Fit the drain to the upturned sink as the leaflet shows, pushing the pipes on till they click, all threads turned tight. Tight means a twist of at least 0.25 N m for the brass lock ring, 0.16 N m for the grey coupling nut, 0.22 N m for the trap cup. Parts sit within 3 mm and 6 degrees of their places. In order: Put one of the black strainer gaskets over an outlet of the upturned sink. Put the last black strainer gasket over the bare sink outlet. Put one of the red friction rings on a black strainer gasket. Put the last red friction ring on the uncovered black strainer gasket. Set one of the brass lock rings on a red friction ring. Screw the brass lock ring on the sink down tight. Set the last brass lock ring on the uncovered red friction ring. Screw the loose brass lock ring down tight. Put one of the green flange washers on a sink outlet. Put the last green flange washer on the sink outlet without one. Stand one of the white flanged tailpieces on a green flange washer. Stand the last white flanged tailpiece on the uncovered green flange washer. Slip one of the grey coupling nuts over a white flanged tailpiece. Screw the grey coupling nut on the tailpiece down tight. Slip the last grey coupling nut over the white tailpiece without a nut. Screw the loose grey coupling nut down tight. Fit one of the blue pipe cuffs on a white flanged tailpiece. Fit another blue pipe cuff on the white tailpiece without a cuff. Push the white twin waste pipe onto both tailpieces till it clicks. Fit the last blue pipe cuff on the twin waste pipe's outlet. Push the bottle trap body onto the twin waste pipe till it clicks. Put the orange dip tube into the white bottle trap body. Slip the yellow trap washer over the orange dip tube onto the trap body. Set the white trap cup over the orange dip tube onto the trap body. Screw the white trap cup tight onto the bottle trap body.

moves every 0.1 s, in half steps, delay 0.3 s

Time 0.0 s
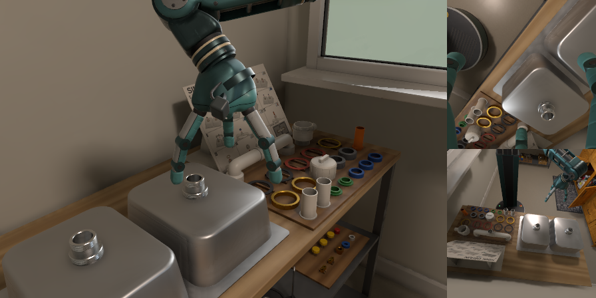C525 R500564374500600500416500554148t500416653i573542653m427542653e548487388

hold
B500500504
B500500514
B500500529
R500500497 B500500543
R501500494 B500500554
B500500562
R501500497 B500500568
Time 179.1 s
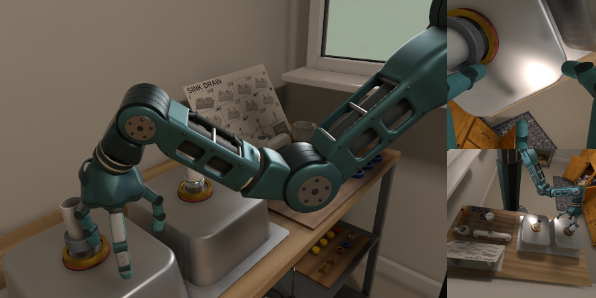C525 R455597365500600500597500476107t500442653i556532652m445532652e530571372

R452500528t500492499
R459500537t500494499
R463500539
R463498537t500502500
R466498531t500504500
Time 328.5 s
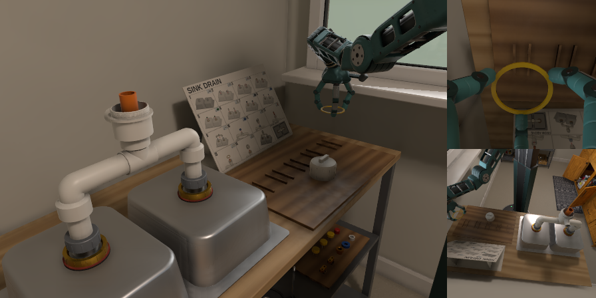C525 R591600539500600500405500470075t500455653i540523652m460523652e591541469

R500460500e500460500
R500464500e500460500
R500470500e500460500
R500482500e500470500
R500492500
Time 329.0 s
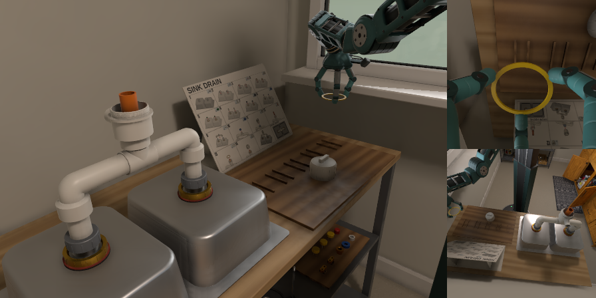C525 R591588539500600500405500470075t500455653i540523652m460523652e591530470

hold
hold
hold
R487482493500498500500
R474464484500494500500
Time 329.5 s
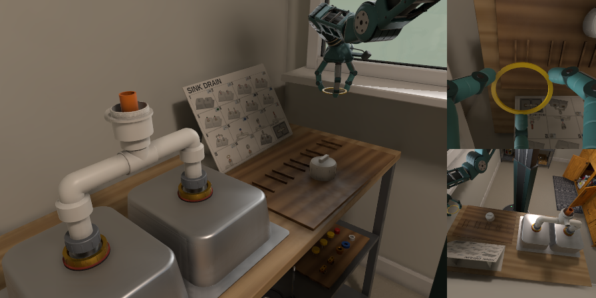C525 R591584539500600500405500470075t500455653i540523652m460523652e591524470

R453454467500488500500
R432452454503482500500
R421454442506478500500
R417458438507476502500
R417462435508476503500
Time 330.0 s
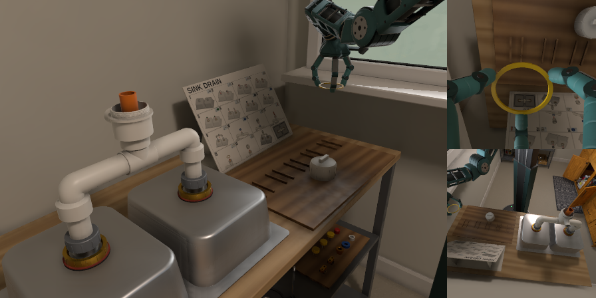C525 R585578535500600500406500465075t500455653i540523652m460523652e588528466

R421464434510476505500
R423464430511474506500
R423466430514472506500
R423468427514472506500
R424468426513474507500
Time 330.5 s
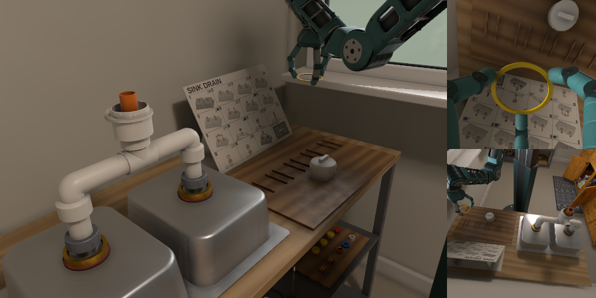C525 R563566518497600508416502445075t500455653i540523652m460523652e580538452

R426470424510472507500
R429470424510472507500
R430472423507472507500
R429472421505470506500
R430472420504470504500
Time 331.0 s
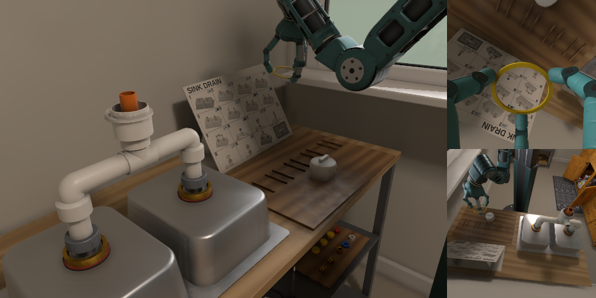C525 R541557498487597519433506426075t500455653i540523652m460523652e573544438

R430472420504470504500
R430474420503470503500
R432474419501470504500
R432474419501470504500
R433476420501472501500
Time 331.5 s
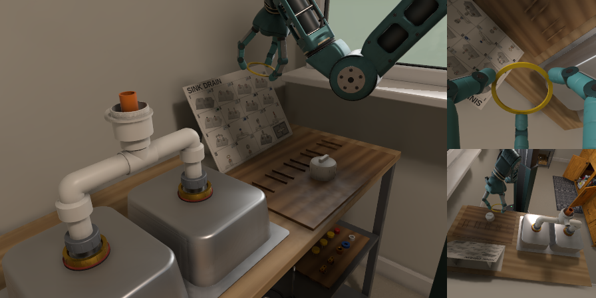C525 R522549476477595520456509411075t500455653i540523652m460523652e566545427

R433476417500472500500
R433476417499472499500
R432476416499472499500
R432478419500472497500
R432480419499474496500
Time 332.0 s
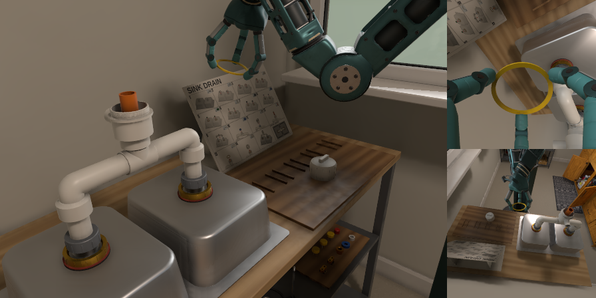C525 R503543453471594515482510402075t500455653i540523652m460523652e556541416

R430480417499476493500
R430482417497476491500
R430484417498476489500
R428484417498476489500
R427488420499478487500
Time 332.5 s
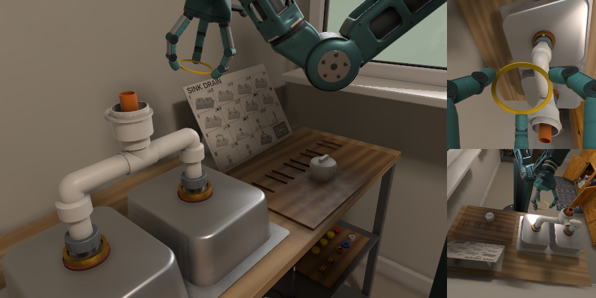C525 R483537430473596507508509401075t500455653i540523652m460523652e545532406

R434494430499482484500
R441500440498486480500
R452508452499488479500
R467518468499492482500
R482520484499496487500
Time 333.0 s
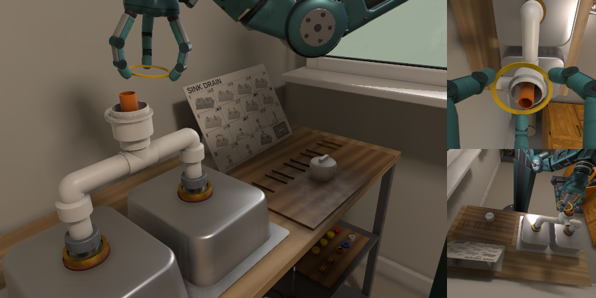C525 R464533408485599501529505405075t500455653i540523652m460523652e533514395

hold
hold
R501500501
hold
R500508500
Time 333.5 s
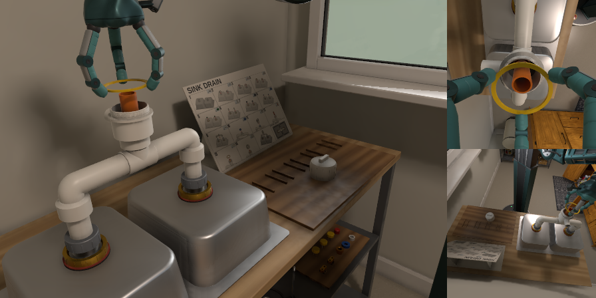C525 R457537400500600500536500407075t500455653i540523652m460523652e526496391

R501524501
R501534501
R501538501
R501532501
R500524500
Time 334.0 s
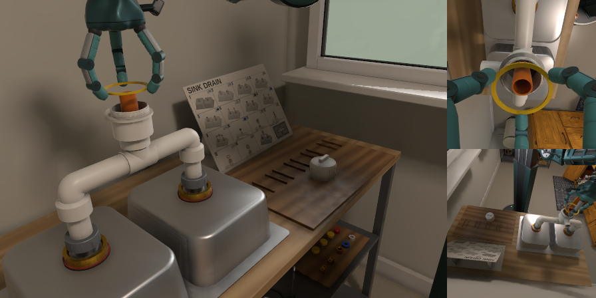C525 R457539400500600500536500407075t500455653i540523652m460523652e527498391

R500518500
R500516500
R500514500t500505499i494497499m506497499
Rt500501500i499500500m501500500
Rt500499500i501500500m499500500
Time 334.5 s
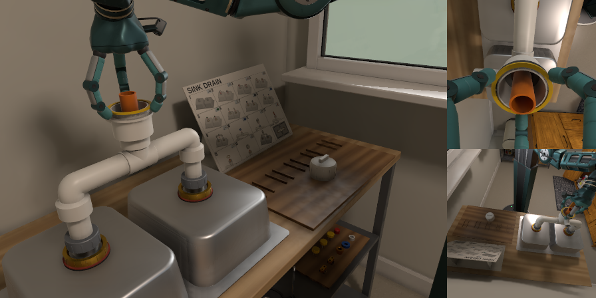C525 R457547400500600500536500407075t500455653i540523652m460523652e528502392

Rt500498500i501501500m499501500
Rt500498500i502501500m498501500
Rt500497500i502501500m498501500
Rt500494500i505503500m495503500
Ri504502500
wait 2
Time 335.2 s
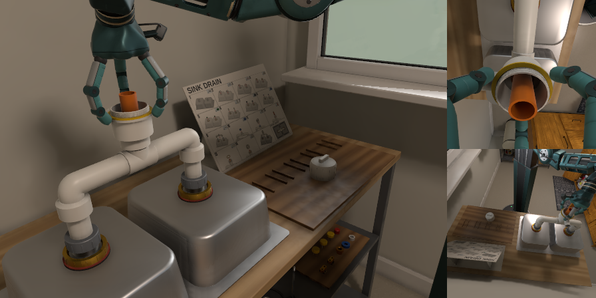C525 R457549400500600500536500407081t500452653i543525652m458524652e528502392

hold
hold
R501482499
R503462500t500502500i498499500m502499500
R501444501t500503500i496498500m504498500
R507436507t500502500i498499500m502499500
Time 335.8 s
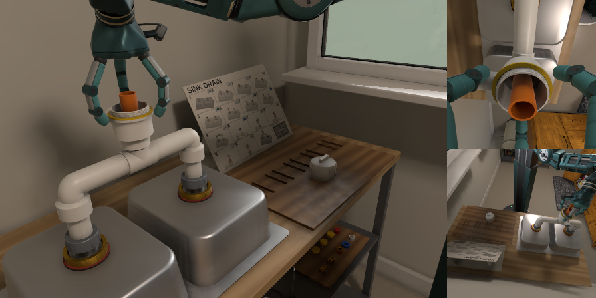C525 R457549400500600500536500407090t500447653i546527652m454527652e528502392

R529446522500498500500t500503500i496498500m504498500
R551460540500494500500t500500499i501500500m499500500
R569482553499492499500t500499500
R582502560500492500500t500499500m499501500
R586520565501492501500
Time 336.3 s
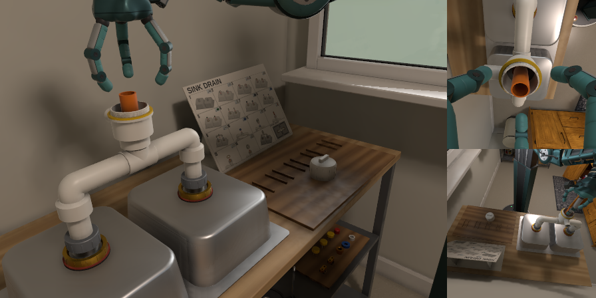C525 R461534403499600500537500407083t500450653i543525652m457525652e528502393

R586530565501494501500
R584538563503494503500
R583542562503496506500
R582544560501498501500
R580546559500498497500
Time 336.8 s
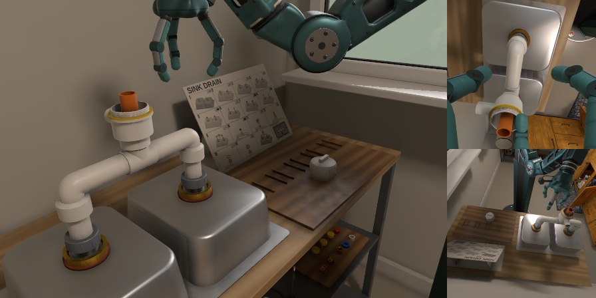C525 R483537420497600500543502410086t500449652i544525652m456525652e538524402

R579548560500498494500
R576548560499500493500
R575548559499502493500
R576550557500504494500
R576552557499504496500
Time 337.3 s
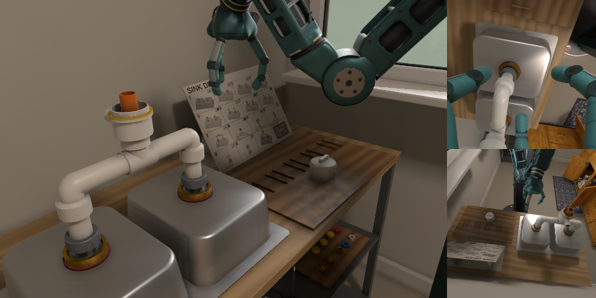C525 R505550436496600501545502411086t500449652i544525652m456525652e556541411

R575554556500504497500
R575554556501506499500
R575556556500508500500
R573558555500508500500
R571558554501508499500
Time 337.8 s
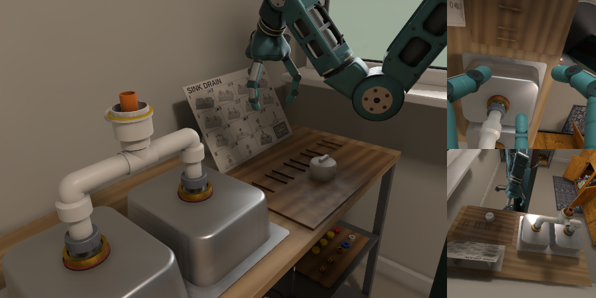C525 R526564452500600500542500409086t500449652i544525652m456525652e574552417

R571560554501508499500
R572562553500508500500
R569564550501510501500
R568566552503510500500
R566568550501508499500
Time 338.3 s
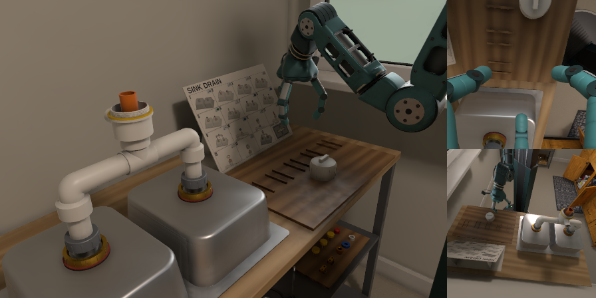C525 R546580468500600499535499406086t500449652i544525652m456525652e593558415

R565570549501508499500
R558574544501508499500
R551578540500508500500
R537568528
R519552515503502500500
